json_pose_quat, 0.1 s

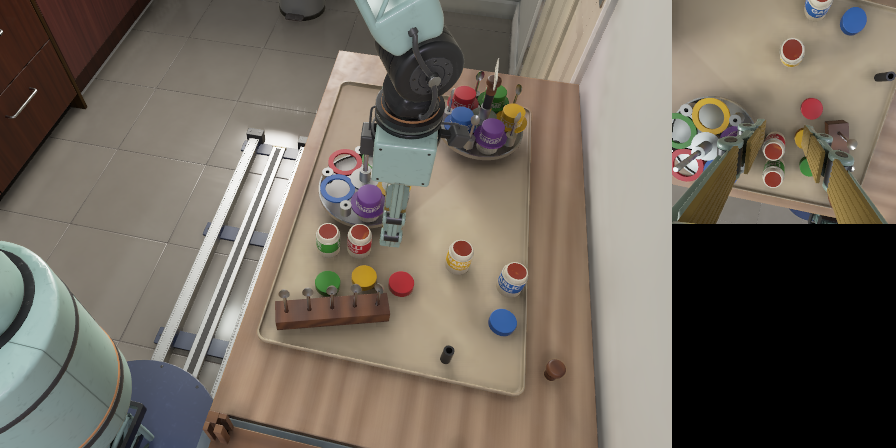R 361 -560 951, 1 1 -100, -100 -9 -1, 57. Camera -180 -590 1684, 57 13 -81, 23 -97 0
{"arm": {"position": [0.361, -0.560, 0.951], "rotation": [0.006, -0.738, 0.675, -0.002], "gripper": 0.057}}

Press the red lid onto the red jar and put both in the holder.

{"arm": {"position": [0.330, -0.580, 0.935], "rotation": [0.000, -0.827, 0.562, -0.002]}}
